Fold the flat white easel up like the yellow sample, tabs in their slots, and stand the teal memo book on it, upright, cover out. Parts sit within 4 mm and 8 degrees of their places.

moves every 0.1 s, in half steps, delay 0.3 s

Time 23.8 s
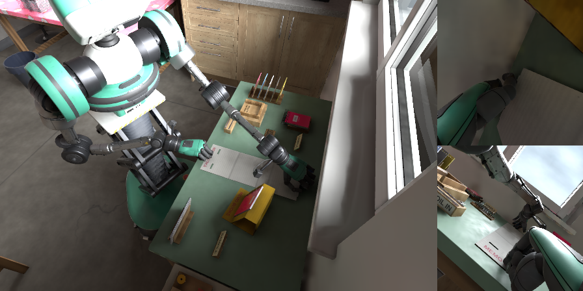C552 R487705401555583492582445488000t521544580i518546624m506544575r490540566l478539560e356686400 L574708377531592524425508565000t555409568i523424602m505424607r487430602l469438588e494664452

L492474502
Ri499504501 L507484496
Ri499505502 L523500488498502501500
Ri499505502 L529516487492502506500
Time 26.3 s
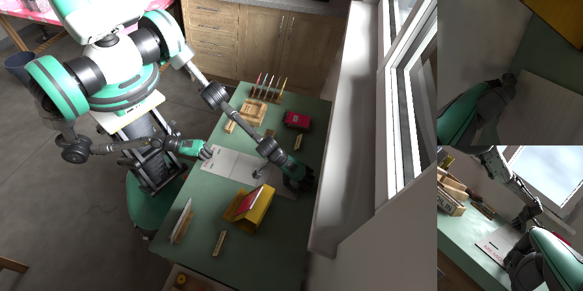C552 R486705401555583492582444488000t521544580i517547624m506544575r490540566l478539560e356686400 L574711377532592524425509566000t555409568i523424602m505424607r487430602l469438588e493665451

L496502500
L496498502
L496494502499502503500
Ri500499499 L496490502497502504500
L496486500
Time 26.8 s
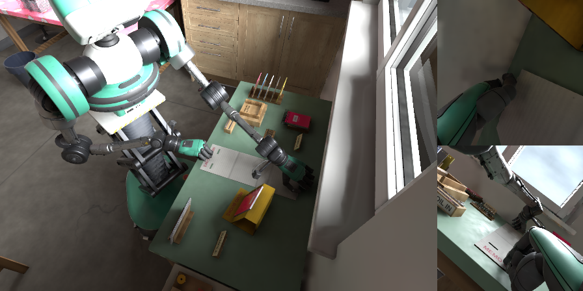C552 R487705401555583492582444488000t521544580i517546624m506544575r490540566l478539560e356686400 L573710377532592525425508566000t555409568i523423603m505424607r487430602l469438588e493665452

L494482501
Ri499502501 L494480501
Ri499503501 L492482502
Ri500497499 L494490501
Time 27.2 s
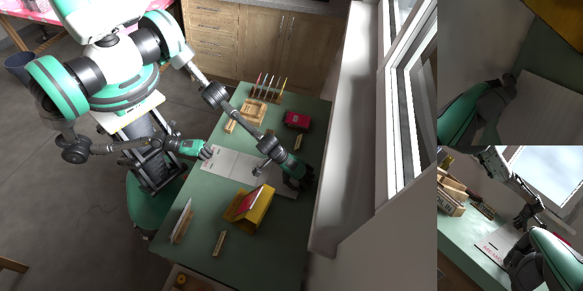C552 R487705401555583492582444488000t521544580i517547624m506544575r490540566l478539560e356686400 L573707377531592523425508566000t555409568i523422603m505424607r487430602l469438588e494665452

Ri500499499
Ri501495498
Ri500498499
L496498502
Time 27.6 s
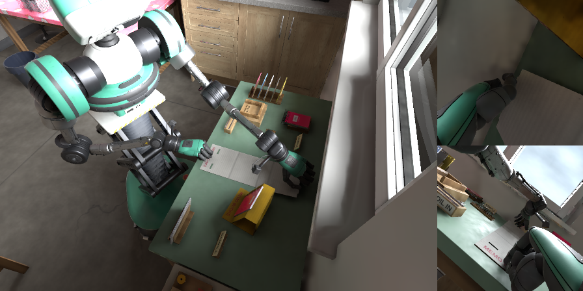C552 R487705401555583492582444488000t521544580i517547624m506544575r490540566l478539560e356686400 L572704377531592523425508566000t555409568i523421603m505424607r487430602l469438588e494665453

Ri501493497 L492486502
Ri501496499 L488476504
Ri502491496 L487474505
Ri501494497 L490480503
Ri501492496 L507494496
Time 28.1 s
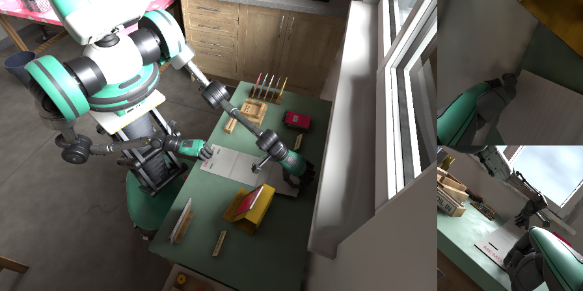C552 R487705401555583492582444488000t521544580i518546623m506544575r490540566l478539560e356686400 L572702378531592523425508566000t555409568i523421603m505424607r487430602l469438588e494665454

Ri501493497 L527512490498500501500
L534532487490500507500
Ri501491496 L527544488488500511500
Ri497490495 L517542493490500507500
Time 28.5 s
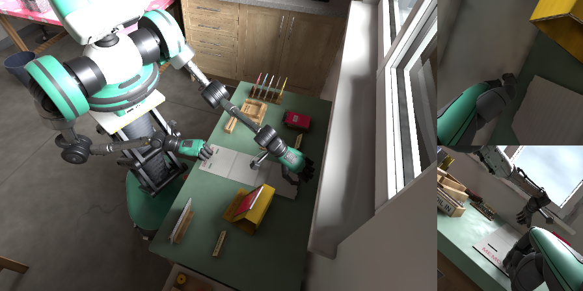C552 R486705401555583492582444488000t521544580i518543622m506544575r490540566l478539560e356686400 L572699378531592523425508566000t555409568i523427601m505424607r487430602l469438588e495664452

R498518501i498490495 L506534499
L502518499
Ri501494497
hold
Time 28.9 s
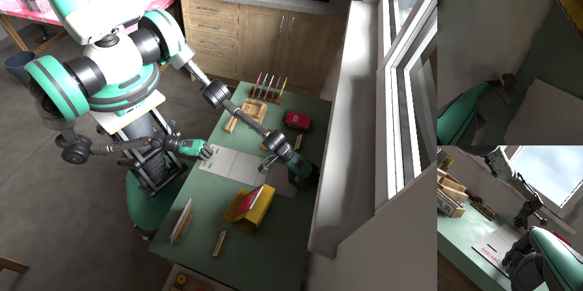C552 R487705402555583493582444488000t521544580i519541622m506544575r490540566l478539560e356686400 L576708376525595517425508565000t555409568i523427601m505424607r487430602l469438588e495662450

hold
Ri501495497
Ri501496498
Ri500497498 L502502499
hold
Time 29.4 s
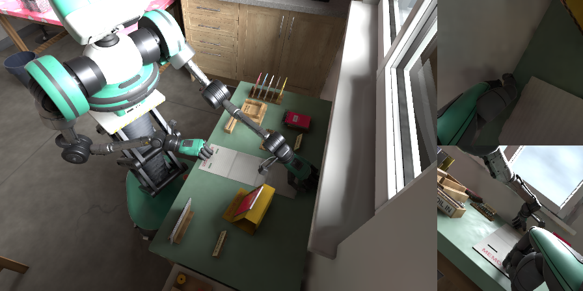C552 R487705402555583493582444488000t521544580i518541622m506544575r490540566l478539560e356686400 L576709375525595517425509565000t555409568i523427601m505424607r487430602l469438588e495662450

L502502499
hold
hold
Ri501495498 L491506505508498494500
L481512512514496488500
